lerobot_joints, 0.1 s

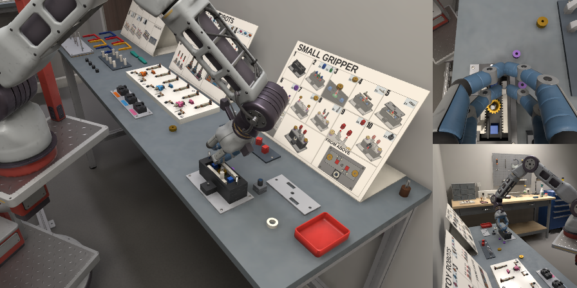R joints -13 45 94 26 71 -60, 729 217 80, -51 31 -80, 53 85 -1, 0, tips 18 -4 145, 18 5 145, -18 7 146, -18 -10 146. Torso joints 439. Camera 1030 -471 619, -34 75 -56, 91 41 0
{"j1.pos": -13.2, "j2.pos": 45.2, "j3.pos": 94.0, "j4.pos": 26.4, "j5.pos": 70.9, "j6.pos": -59.8, "grip.pos": 0, "thumb_x.pos": 18.4, "thumb_y.pos": -4.3, "thumb_z.pos": 145.2, "index_x.pos": 18.4, "index_y.pos": 5.4, "index_z.pos": 145.3, "middle_x.pos": -18.4, "middle_y.pos": 7.3, "middle_z.pos": 146.4, "ring_x.pos": -18.4, "ring_y.pos": -9.9, "ring_z.pos": 146.3, "t1.pos": 439.3}

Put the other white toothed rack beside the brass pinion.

{"j1.pos": -13.2, "j2.pos": 45.4, "j3.pos": 94.0, "j4.pos": 26.5, "j5.pos": 70.7, "j6.pos": -59.9, "grip.pos": 0, "thumb_x.pos": 18.4, "thumb_y.pos": 14.7, "thumb_z.pos": 133.9, "index_x.pos": 18.4, "index_y.pos": -22.0, "index_z.pos": 126.9, "middle_x.pos": -18.4, "middle_y.pos": -24.0, "middle_z.pos": 126.0, "ring_x.pos": -18.4, "ring_y.pos": 21.4, "ring_z.pos": 126.8, "t1.pos": 439.3}
